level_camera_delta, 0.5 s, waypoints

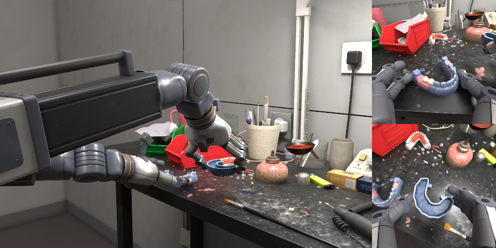R 78 219 805, 32 76 56, 92 -10 -39, 62, tips 0 -43 145, 12 32 146, -12 39 147. L -30 266 879, 66 31 69, 69 12 -71, 83, tips 0 49 145, 12 -59 146, -12 -44 146. Camera 285, 0 16 99, 100 0 0

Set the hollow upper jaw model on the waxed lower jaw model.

R473500518500456500484t500506500i500498500m500494500 L500500500500500500485t500495500i500500500m500508500
